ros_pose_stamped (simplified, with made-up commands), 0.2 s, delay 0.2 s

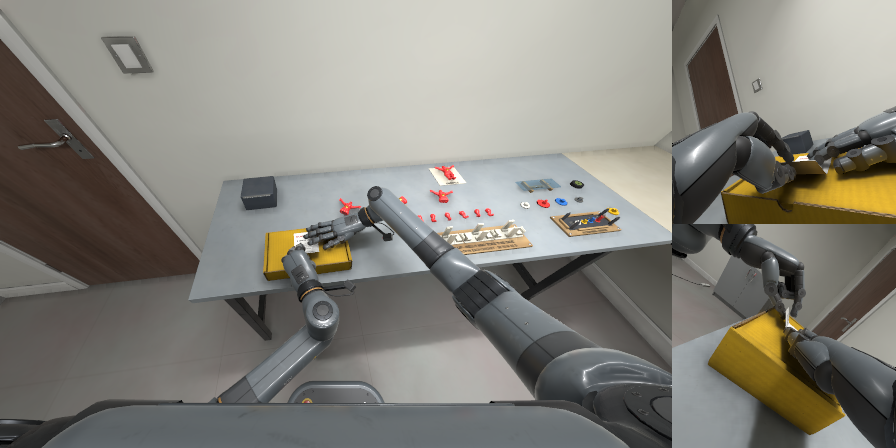R 566 1 8, -3 30 -95, -15 94 30, 31, tips 58 103 74, 34 145 93, 6 156 97, -22 146 94. L 488 100 82, 75 13 -65, -48 -57 -67, 0, tips 17 -34 124, 24 -53 124, 6 -44 67, -13 -42 60. Base. Head 0 50. Camera 126 0 645, 64 0 -77, 0 -100 0
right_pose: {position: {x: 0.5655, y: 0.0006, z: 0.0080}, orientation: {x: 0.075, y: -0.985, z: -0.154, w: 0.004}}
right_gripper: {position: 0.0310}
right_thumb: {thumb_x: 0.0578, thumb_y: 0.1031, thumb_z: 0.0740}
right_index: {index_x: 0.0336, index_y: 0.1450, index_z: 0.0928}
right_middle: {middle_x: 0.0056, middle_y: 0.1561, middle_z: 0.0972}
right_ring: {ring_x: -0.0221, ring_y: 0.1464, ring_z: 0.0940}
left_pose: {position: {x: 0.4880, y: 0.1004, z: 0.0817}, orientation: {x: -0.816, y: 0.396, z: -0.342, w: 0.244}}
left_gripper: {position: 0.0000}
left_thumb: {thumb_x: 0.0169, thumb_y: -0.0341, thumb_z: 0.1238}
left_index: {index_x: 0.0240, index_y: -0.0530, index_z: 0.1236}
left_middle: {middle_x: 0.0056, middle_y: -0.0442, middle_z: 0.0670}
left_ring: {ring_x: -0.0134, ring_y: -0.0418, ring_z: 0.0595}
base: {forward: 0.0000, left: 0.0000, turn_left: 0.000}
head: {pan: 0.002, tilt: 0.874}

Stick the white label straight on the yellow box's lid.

right_pose: {position: {x: 0.5646, y: -0.0035, z: -0.0014}, orientation: {x: 0.075, y: -0.989, z: -0.130, w: 0.009}}
right_gripper: {position: 0.0155}
right_thumb: {thumb_x: 0.0579, thumb_y: 0.1030, thumb_z: 0.0739}
right_index: {index_x: 0.0326, index_y: 0.1376, index_z: 0.1012}
right_middle: {middle_x: 0.0056, middle_y: 0.1458, middle_z: 0.1085}
right_ring: {ring_x: -0.0211, ring_y: 0.1394, ring_z: 0.1020}
left_pose: {position: {x: 0.4866, y: 0.1039, z: 0.0879}, orientation: {x: -0.816, y: 0.396, z: -0.342, w: 0.244}}
left_gripper: {position: 0.0135}
left_thumb: {thumb_x: 0.0167, thumb_y: -0.0241, thumb_z: 0.1227}
left_index: {index_x: 0.0251, index_y: -0.0649, index_z: 0.1246}
left_middle: {middle_x: 0.0056, middle_y: -0.0442, middle_z: 0.0722}
left_ring: {ring_x: -0.0134, ring_y: -0.0408, ring_z: 0.0647}
